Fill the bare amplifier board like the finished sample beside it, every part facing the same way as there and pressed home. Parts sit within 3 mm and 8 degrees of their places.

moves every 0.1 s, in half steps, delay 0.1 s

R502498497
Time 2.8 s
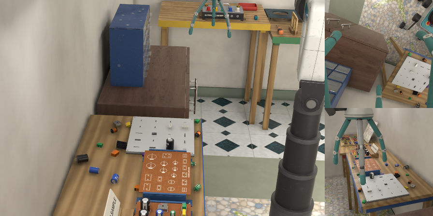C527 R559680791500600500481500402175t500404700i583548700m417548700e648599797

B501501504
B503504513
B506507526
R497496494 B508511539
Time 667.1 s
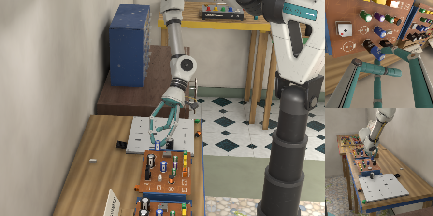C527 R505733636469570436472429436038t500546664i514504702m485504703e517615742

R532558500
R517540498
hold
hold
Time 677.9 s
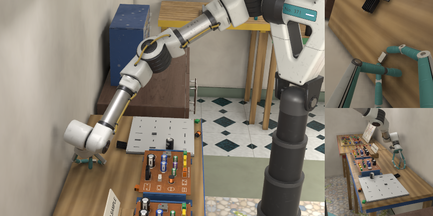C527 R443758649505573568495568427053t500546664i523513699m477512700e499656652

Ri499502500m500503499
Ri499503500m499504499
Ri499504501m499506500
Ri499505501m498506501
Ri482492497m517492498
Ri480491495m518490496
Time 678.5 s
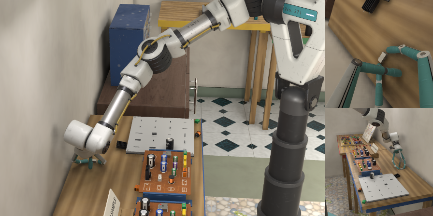C527 R443758649505573568495568427053t500546664i523513700m477514699e500657652

Rm516491496
Ri487498497m513498497
Ri488501497m513500497
hold
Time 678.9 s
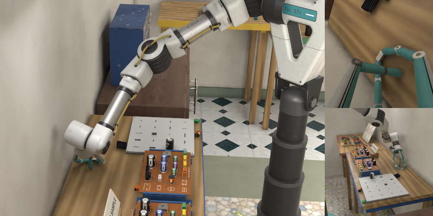C527 R443759649505573568495568427042t500546664i516507699m483508699e500657652

Ri488499497
hold
hold
hold
R509474496
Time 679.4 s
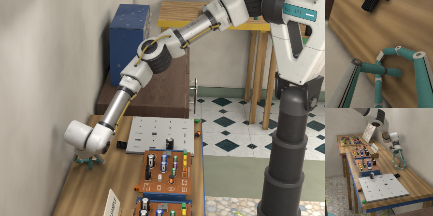C527 R443758649505573568495568427042t500546664i516508699m483509699e500657652

R516452493500502504500e475466536
R527434485495508518500
R539430481489514531500
R553424471482522545500
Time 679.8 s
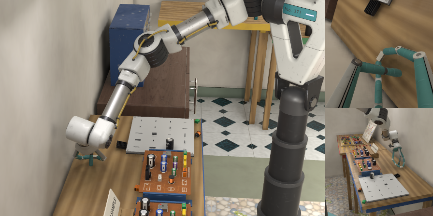C527 R445753648503574567492567427042t500546664i516508699m483509699e496652659

R569422459475530557500
R583422446468538565500
R595430439462542568500
R599440434458544566500
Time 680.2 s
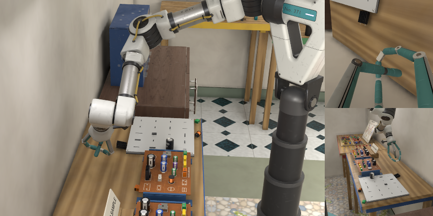C527 R453741641488581558462550422042t500546664i516508699m483509699e492644678

R600450433456544565500e507504541
R603462432453544563500e509516521
R604470430449544561500
R607482429445544556500
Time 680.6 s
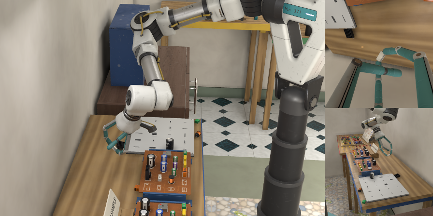C527 R468732629468585542431509429042t500546664i516508699m483509699e493644686

R608488428442544554500
R607498429440542553500
R605508428437542550500e542582459
R604520430434540548500e549588454
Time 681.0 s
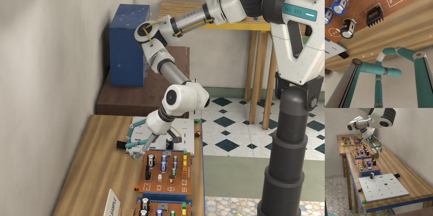C527 R485730615448582525420463453042t500546664i516508699m483509699e497654683

R601534431430538546500e560594451
R593552438439532539500e565592454
R576564447455522527500e562578459
R554570462472512516500e550556469
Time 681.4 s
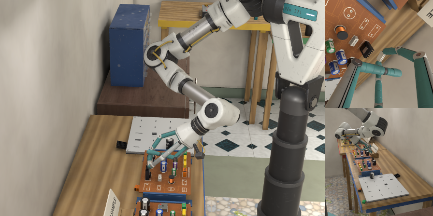C527 R500735602431572509428432491042t500546664i516508699m483509699e506670674

R533568478e533536482
R518552489
R509530496
hold
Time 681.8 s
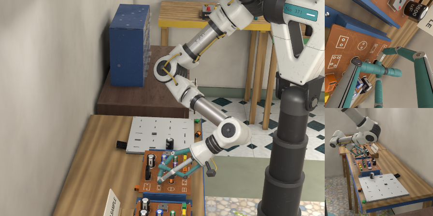C527 R507746597426567505433426503042t500546664i516508699m483509699e514679669

hold
hold
hold
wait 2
R500498500
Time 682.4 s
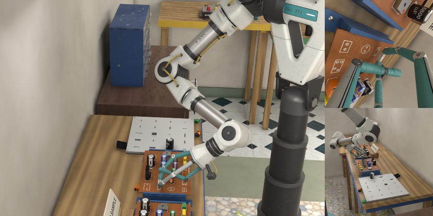C527 R507748597426568504433426503042t500546664i516508699m483509699e514679669

hold
hold
hold
R502504497499500502500
R503508495498502503500
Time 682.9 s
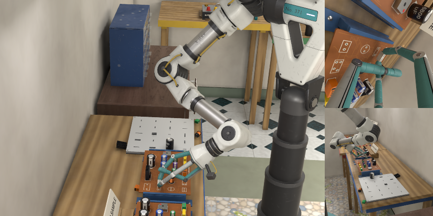C527 R507748597426567504433426503042t500546664i516508699m483509699e514679669

R505512496
R505510498
R504506505499500502500
R503502506
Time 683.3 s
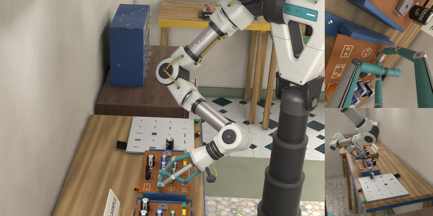C527 R507750596425566504434425505043t500546664i516508699m483509699e515680668

R504500509
R502500508
hold
hold
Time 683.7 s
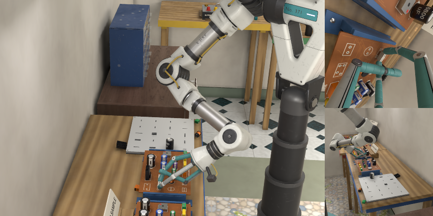C527 R507750597425566504434425505043t500546664i517508699m484509699e515680669

R501500498
R500502496
R501504494
hold
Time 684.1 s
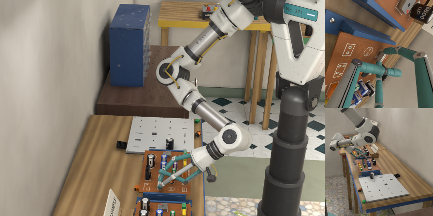C527 R507750597425566504434425505043t500546664i517509699m484510699e516680669

hold
hold
R503504499
hold
R504504498
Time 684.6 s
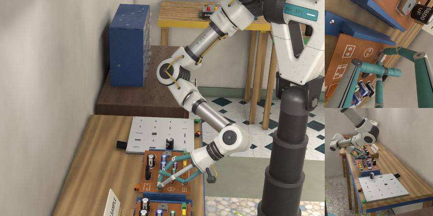C527 R507751597425566504434425505044t500546664i516509699m484511699e516681668

hold
hold
hold
R500504500
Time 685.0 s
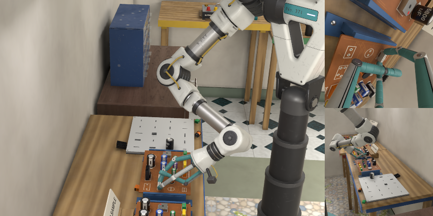C527 R507751597425566504434425505044t500546664i516510699m483511699e516681668

R500506500
hold
hold
hold
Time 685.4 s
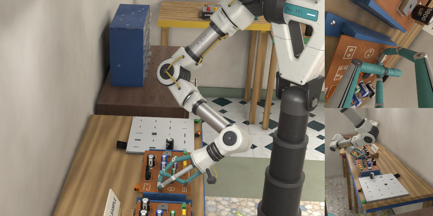C527 R507751597425566504434425505044t500546664i516510699m483511699e516681668

Rt500481517
hold
Rt500480516
Rt500479514
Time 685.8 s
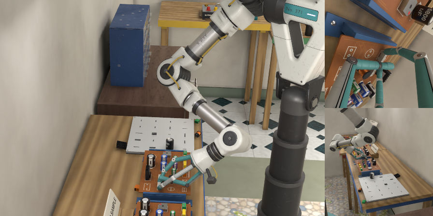C527 R507751597425566504434425505032t500528680i516510699m483511699e516681668

Rt500481512
Rt500486509
Rt500491506
hold
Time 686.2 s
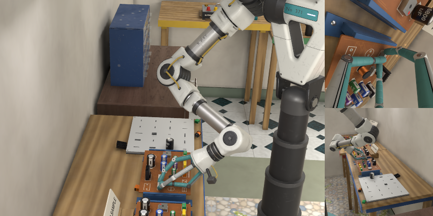C527 R507751597425566504434425505022t500512691i516510699m483511699e516681668

hold
R500508500t500488506
R500512500t500481508
R500516500t500476509
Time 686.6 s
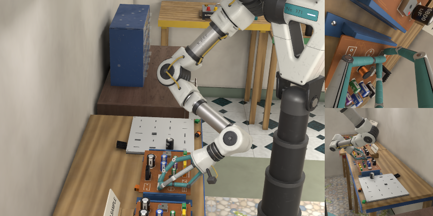C527 R507751597425566504434425505021t500512692i516509699m483510699e516681668

R500516500t500475510
hold
hold
hold
Rt500522486
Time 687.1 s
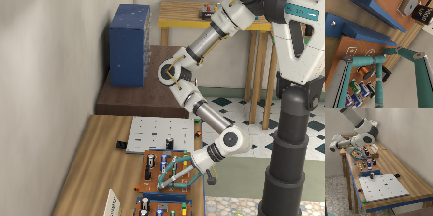C527 R507752597424565504435424505021t500512692i516509699m483510699e517681668

hold
hold
Ri489494497m513494496
Ri489493497
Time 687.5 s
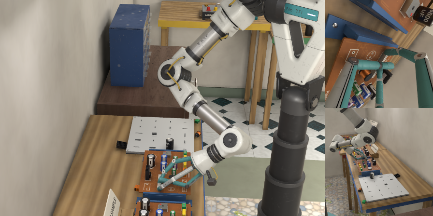C527 R507753597425565504435424505036t500533678i516511699m483512699e517681668

Rt500501499m513493496
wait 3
R497498501e491490500
R493492501
R493490501
